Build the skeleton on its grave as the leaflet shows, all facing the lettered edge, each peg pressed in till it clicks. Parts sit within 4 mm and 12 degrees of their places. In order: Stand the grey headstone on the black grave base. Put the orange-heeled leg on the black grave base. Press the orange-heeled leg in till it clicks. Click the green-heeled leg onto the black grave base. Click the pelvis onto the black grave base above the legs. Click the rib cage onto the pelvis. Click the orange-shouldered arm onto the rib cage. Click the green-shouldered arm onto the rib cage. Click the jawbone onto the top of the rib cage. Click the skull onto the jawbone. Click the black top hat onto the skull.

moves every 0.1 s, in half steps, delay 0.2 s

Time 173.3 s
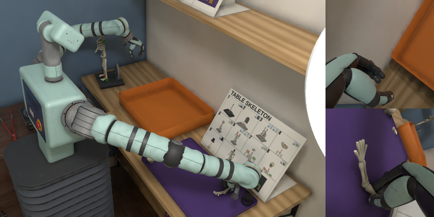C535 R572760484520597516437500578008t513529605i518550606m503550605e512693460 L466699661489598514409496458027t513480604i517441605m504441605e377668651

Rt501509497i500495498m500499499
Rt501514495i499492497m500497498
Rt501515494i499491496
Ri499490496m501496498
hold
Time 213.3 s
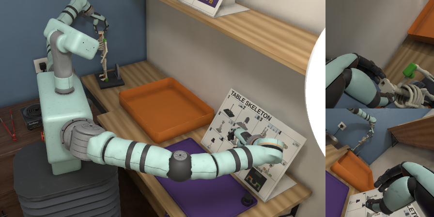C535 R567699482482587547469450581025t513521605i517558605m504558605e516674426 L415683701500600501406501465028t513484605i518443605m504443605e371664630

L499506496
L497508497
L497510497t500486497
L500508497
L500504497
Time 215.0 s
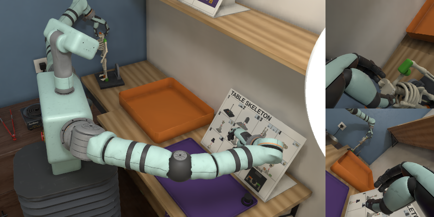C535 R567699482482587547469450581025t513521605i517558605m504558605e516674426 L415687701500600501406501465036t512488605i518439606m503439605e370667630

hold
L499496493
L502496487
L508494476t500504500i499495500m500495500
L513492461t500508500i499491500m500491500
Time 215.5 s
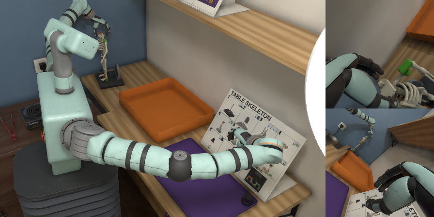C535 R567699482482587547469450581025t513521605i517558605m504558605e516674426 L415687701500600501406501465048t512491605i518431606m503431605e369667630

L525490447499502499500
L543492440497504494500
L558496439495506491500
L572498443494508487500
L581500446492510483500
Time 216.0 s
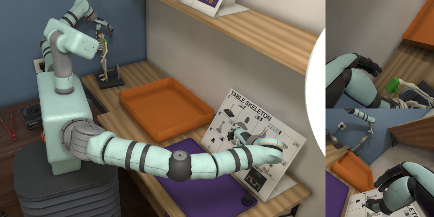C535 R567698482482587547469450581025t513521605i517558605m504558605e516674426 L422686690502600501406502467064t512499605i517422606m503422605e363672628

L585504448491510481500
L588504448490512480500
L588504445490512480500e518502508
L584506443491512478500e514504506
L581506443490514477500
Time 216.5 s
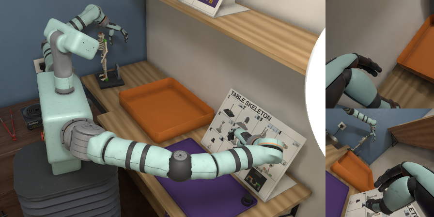C535 R567699482482587546469450581025t513521605i517558605m504558605e516674426 L445687675515599493404513475065t512499605i517422606m503422605e365675629

L580504439488514478500
L578508437488514478500
L576508434490516477500
L571508433490516477500
L569508430487516477500
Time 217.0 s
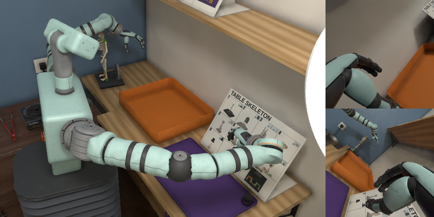C535 R567699481482587547469450581025t513521605i517558605m504558605e516674425 L470690656533592479406531486065t512499605i517422606m503422605e372678632

L568508426486518478500
L566508421487520480500
L562510417488520478500
L555510415487520477500
L551510413486522478500
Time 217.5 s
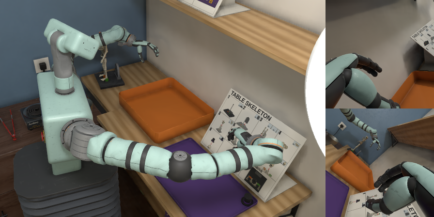C535 R567699482482587546469450581025t513521605i517558605m504558605e516674425 L489693635545581462412547497065t512499605i517422606m503422605e383690633

L546512410485522481500
L542514406487524482500
L529510428491520487500
L512502465496508493500
hold
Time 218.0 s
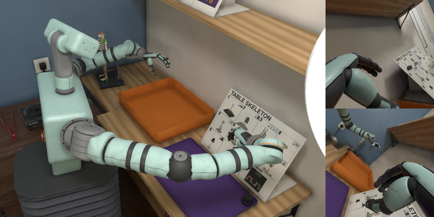C535 R568699481482587547469450581025t513521605i517558605m504558605e515674425 L502697610548567443422562507065t512499605i517422606m503422605e396707630

hold
hold
hold
hold
L499498501
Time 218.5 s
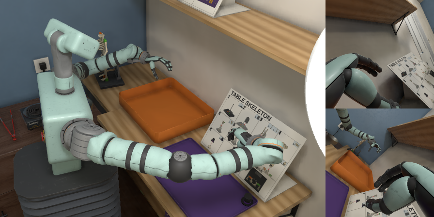C535 R567699481482587547469450581025t513521605i517558605m504558605e515674425 L503697608548565441423564508065t512499605i517422606m503422605e397708630

L499498501
hold
hold
L509504459495512494500e522520491
L520512417489522488500e542542478
L519514402491526487500
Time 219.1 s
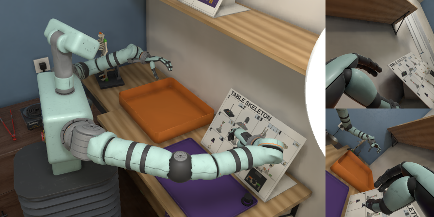C535 R567699481482587547469450581025t513521605i517558605m504558605e515674425 L504697607548565440424564509065t512499605i517422606m503422605e399709629

L514514399491528487500
L505514398491528490500
L499512401493528493500
L494512401496528493500
L488516400499528496500
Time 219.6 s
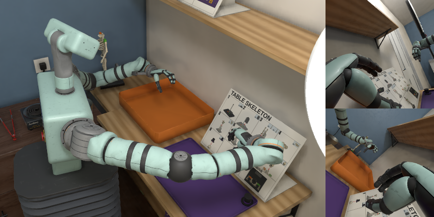C535 R568699481482587547469450581025t513521605i517558605m504558605e515673425 L507702582538554425434573519065t512499605i517422606m503422605e408720621

L484516401501528499500
L478516401504528499500
L474516402508528500500
L469516406513526502500
L466518409518524502500
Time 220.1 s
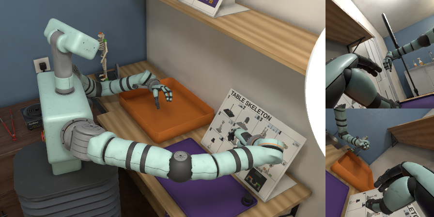C535 R568699481482587547469450581025t513521605i517558605m504558605e515673425 L502707551516554417445575538065t512499605i517422606m503422605e419727613

L462520410524524503500
L460522414530520503500
L462524422537516502500
L462526434544512501500
L466526447548506500500
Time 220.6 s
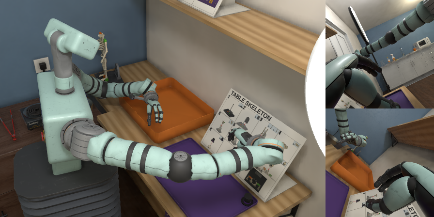C535 R568699481482587547469450581025t513521605i517558605m504558605e515673425 L493713528499568427454564561065t512499605i517422606m503422605e428724612

L475526463548502494500
L481528479550498490500
L488528492547494487500
L494528503543490485500
L499532511543488482500
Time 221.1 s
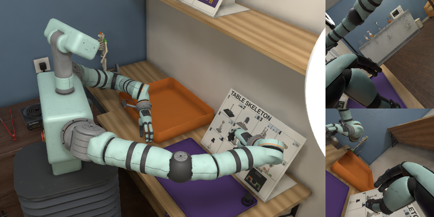C535 R568699481482587547469450581025t513521605i517558605m504558605e515673425 L485724515501595469459529587065t512499605i517422606m503422605e445708612

L503538516542488481500
L506540519536490483500
L505538517528492486500
L504528513518494490500
L500518508509496495500
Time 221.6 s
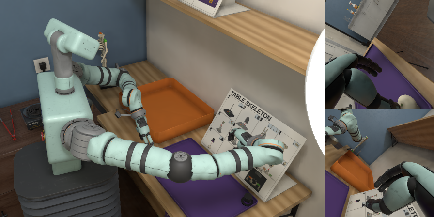C535 R568699481482587547469450581025t513521605i517558605m504558605e515673425 L486734520517599504453505588065t512499605i517422606m503422605e451705609

L498508504
L497500500501500499500
hold
hold
hold
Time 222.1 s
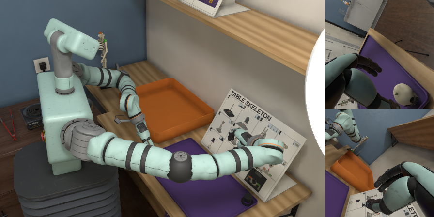C535 R568699481482587547469450581025t513521605i517558605m504558605e515673425 L488739522522597513451499587065t512499605i517422606m503422605e451707607

hold
L497496503
L496496504
hold
hold
hold
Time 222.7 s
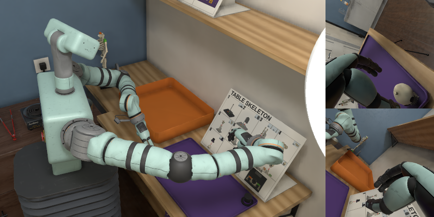C535 R568699481482587547469450581025t513521605i517558605m504558605e515673425 L487739522522597513451499587065t512499605i517422606m503422605e451707608

L501512501
L505528506
L508542509
L511550509
L511548509
L507540507
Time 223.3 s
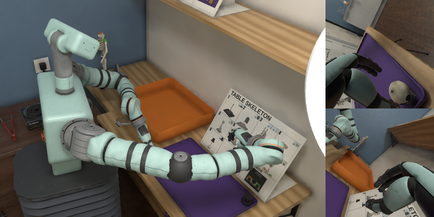C535 R568699481482587547469450581025t513521605i517558605m504558605e515673425 L489745523522597513451499587065t512499605i517422606m503422605e449710608

L504524504
L500512503
L499504501
hold
hold
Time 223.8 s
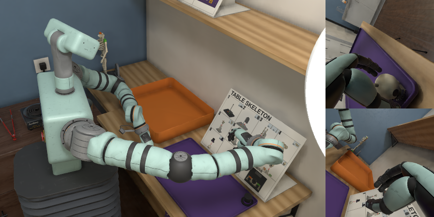C535 R568699481482587547469450581025t513521605i517558605m504558605e515673425 L491755524522597513451499587065t512499605i517422606m503422605e445715607

Lt500498500i500501500m500503500
Lt500496500i500504500m500505500
Lm500505500
Lt500496500i500503500m500505500
Lt500496500i500503500m500505500
Li500503500m500505500
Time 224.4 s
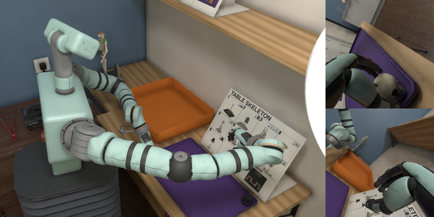C535 R568699481482587547469450581025t513521605i517558605m504558605e515673425 L491755524522597513451499587057t513496605i517426606m503426605e445715607

Lt500496500i501504500m500505500
Lt500496500i501504500m500505500
Li500504500m500505500
Lt500496500i500504500m500505500
Lt500501500i500505500m500501500
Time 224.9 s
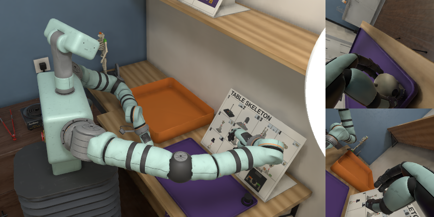C535 R568699481482587547469450581025t513521605i517558605m504558605e515673425 L491755524522597513451499587046t513491605i518431606m503434605e445715607

Li500505500m500499500
Li500501500m500501500
Lt500492499i500503499m500503499
Lt501485499i500506499m500505499
Lt501482497i499509498m500506498
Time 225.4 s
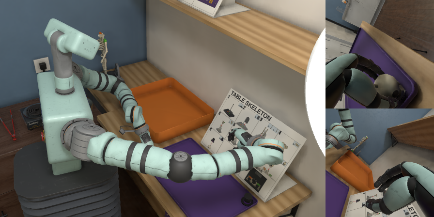C535 R568699481482587547469450581025t513521605i517558605m504558605e515673425 L491755524522597513451499587043t513491605i518435606m503436605e445715607

hold
Lt501483497i499512498m500508498
Lt501488499i500508499m500506499
hold
hold
L498486504m501505499
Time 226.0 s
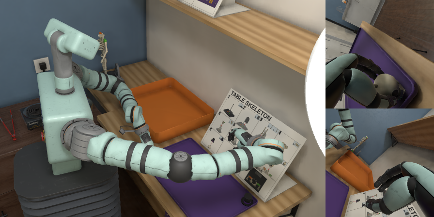C535 R568699481482587547469450581025t513521605i517558605m504558605e515673425 L491755524522597513451499587040t513489604i518436605m503437605e445715607

L498470510501500501500
L502450523504498502500e513466515
L504434537508496503500e516448523
L503428551511494506500t500486498
L502430565515490508500t501484498i499509499m500506499
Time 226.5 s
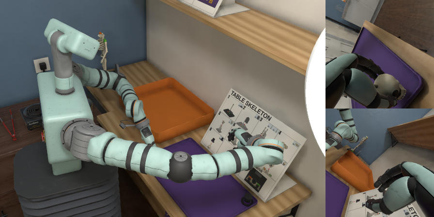C535 R568699481482587547469450581025t513521605i517558605m504558605e515673425 L492747528521597516450497586040t513490605i518436605m503437605e446711609

L500434575517488509500t501483497i499510498
L501438582516488512500t501482497m500507498
L500444586516488512500
L496446588516486512500
L491450589516484512500
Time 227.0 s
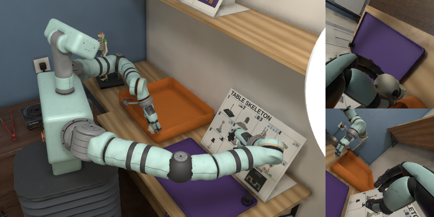C535 R568699481482587547469450581025t513521605i517558605m504558605e515673425 L493728551509594532442479579040t513489605i518436605m503437605e445685621

L490452593515484511500
L487454596514484509500
L484456595512482511500
L480458594512482511500
L477458594512482511500e448470517
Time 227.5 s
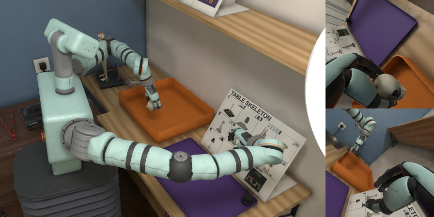C535 R568699481482587547469450581025t513521605i517558605m504558605e515673425 L490715576495589544434463565040t513489605i518436605m503438605e433669630

L475460592511480509500e450474513
L474462591510480508500
L468462590508480506500
L464462592507478507500
L461464591505478506500
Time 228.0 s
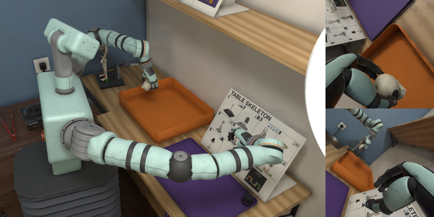C535 R568699481482587547469450581025t513521605i517558605m504558605e515673425 L484705602480584550426453549040t513489605i518436605m503438605e416661634

L458464591506478503500
L454464590504476502500
L452464587504476502500
L449466584503478500500
L448466582501478499500
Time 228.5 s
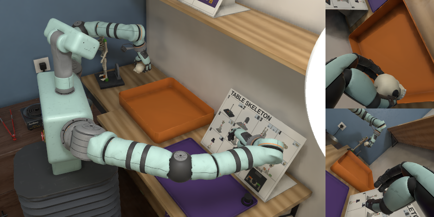C535 R568699481482587547469450581025t513521605i517558605m504558605e515673425 L472696627466582546419450530040t513489605i518436605m503438605e399654634

L446468578502476496500
L444468578502476496500
L441468578500476494500
L438468578500476492500
L434468576501476489500
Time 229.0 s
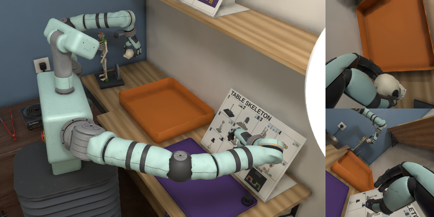C535 R568699481482587547469450581025t513521605i517558605m504558605e515673425 L459688648460583539413452513040t513489605i518436605m503438605e386650631

L431468573501476489500
L428468573501476486500t500482497
L427468574501476483500
L424470571501476480500
L424474568501476480500e471500483
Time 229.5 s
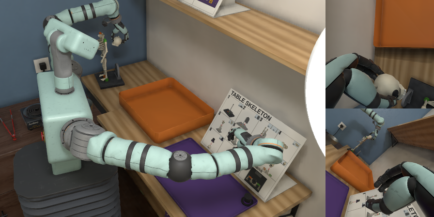C535 R567699481482587547469450581025t513521605i517558605m504558605e515673425 L439679672464589528407465490040t513489605i518436605m503437605e371645624

L424476568503476479500
L427478568504476478500
L433484563504478478500
L446490557504480478500
L466498549505486482500
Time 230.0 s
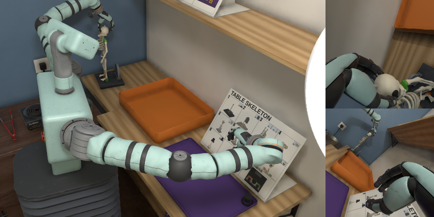C535 R567699482482587547469450581025t513521605i517558605m504558605e516674426 L419674692479595521406486469040t512489605i518436605m503437605e365645620

L484506539505490488500
L497506524
L505504509501498499500
L504500502
hold
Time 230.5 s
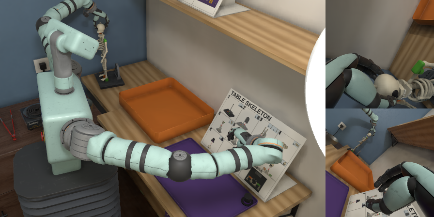C535 R567699482482587547469450581025t513521605i517558605m504558605e516674426 L415676702487597522408496461040t512489605i518436605m503437605e366646621

hold
L499496496
hold
L500496494
L502496493
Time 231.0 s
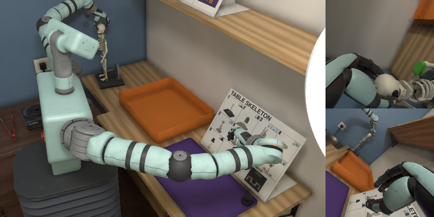C535 R567699482482587547469450581025t513521605i517558605m504558605e516674426 L416676702487597522408497460040t512489605i518436605m503437605e366646622

hold
hold
L497498497503500500500
L497498497506500500500
L499498496507498502500
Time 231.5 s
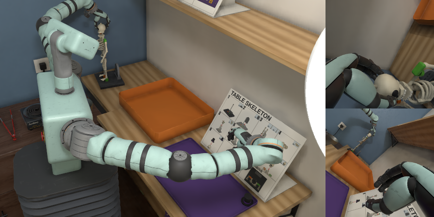C535 R567699482482587547469450581025t513521605i517558605m504558605e516674426 L416676701487597523408497460040t512489605i518436605m503437605e366646621

L499500496506498503500
hold
hold
hold
hold
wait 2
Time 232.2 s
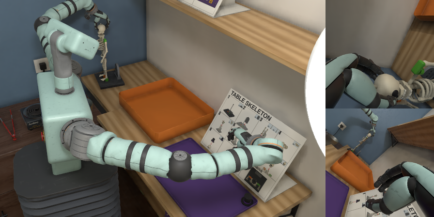C535 R567699482482587547469450581025t513521605i517558605m504558605e516674426 L416677701485595526409497459040t512489605i518436605m503437605e364645620

hold
L497498500
hold
L499500499
L499504496
L499506496
L497504497
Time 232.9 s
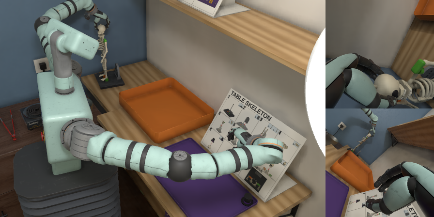C535 R567699482482587547469450581025t513521605i517558605m504558605e516674426 L416678701485595526409497459040t512489605i518436605m503437605e364645620

L497504497
L499504499
hold
hold
L497500497t501478496i499513498m501508498
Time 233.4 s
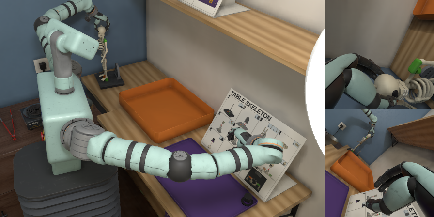C535 R567699482482587547469450581025t513521605i517558605m504558605e516674426 L416680702485595526409497459040t512489605i518436605m503437605e364645620

L497504497t502467491i499520495m501512497
L499508499t503462488i499523494m501514496
L497512500t504461487i500524493m501515496
L497516503
L497520503
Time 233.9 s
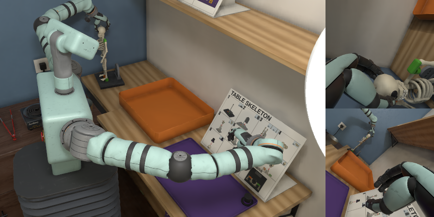C535 R567699481482587547469450581025t513521605i517558605m504558605e516674426 L416680701485595527409498459038t510488604i518437605m503437605e364645620

L497522503
L496524504
hold
hold
hold
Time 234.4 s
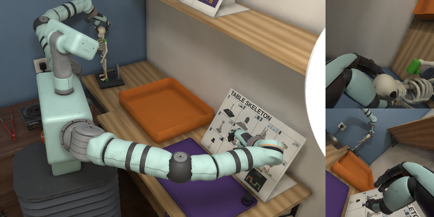C535 R568699481482586547469450581025t513521605i517558605m504558605e516674426 L416681701486595527409498459038t509488604i519438605m503437605e364645620

L497518506
L497512506
L498506504
L497500503
L497494500
L499490499
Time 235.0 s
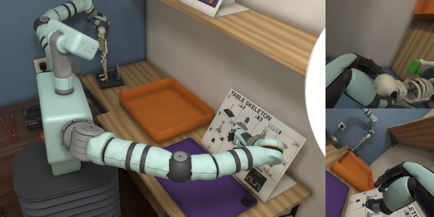C535 R567699481482587547469450581025t513521605i517558605m504558605e516674426 L416680701485595527409497459038t510488604i520438605m503437605e364645620

hold
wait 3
Lt501479496i498513497m500507498
Lt499500500i500501500m500501500
Lt500501500i500499500m500499500
Lt500501500i500498500m500498500
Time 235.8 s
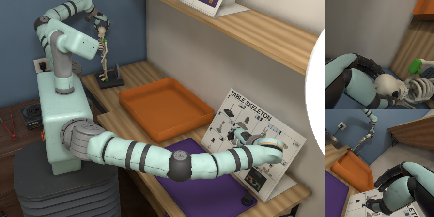C535 R567698482482587547469450581025t513521605i517558605m504558605e516673425 L416680702485595526409497459040t511490605i520437605m504437606e364645620

Lt500501500i500498500m500498500
Lt500502500i500498500m500497500
Lt501505500i499492500m500493500
Lt501508500i499489500m500489500
Lt501505500i498492500
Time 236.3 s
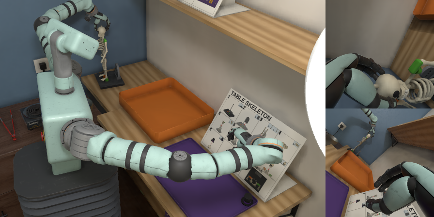C535 R567699481482587547469450581025t513521605i517558605m504558605e516674426 L416679701485595526409497459048t512493605i520432606m504433606e364645620

hold
R499500496499502499500t500495500i500505500m500505500 L499496496
R500506494496504493500t500489500i500511500m500511500 L501494489t500499500
R506518489491506487500 L505494476
R515536484487512482500 L513492461
